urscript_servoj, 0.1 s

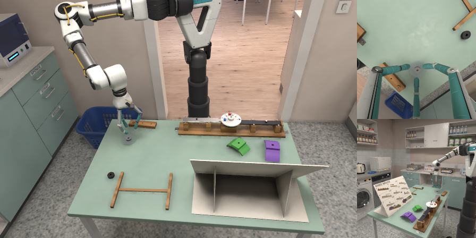R joints 82 104 -113 117 -103 63 -66, 244 -470 99, -1 0 -100, -14 -99 0, 42, tips 0 -27 199, 24 14 199, -24 14 199. Torso joints 499. Base. Camera 1170 -495 877, -74 22 -64, 34 94 -7
servoj([1.4362, 1.8126, -1.9709, 2.0413, -1.8046, 1.0914, -1.1496])
rq_move(194)
set_thumb([0.000, -0.027, 0.199])
set_index([0.024, 0.014, 0.199])
set_middle([-0.024, 0.014, 0.199])
set_torso([0.499])
set_base([0.000, 0.000, 0.0000])

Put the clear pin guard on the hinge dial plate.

servoj([1.3838, 1.8161, -2.0661, 1.9905, -1.8528, 0.9469, -1.0682])
rq_move(195)
set_base([0.000, 0.000, -0.0002])
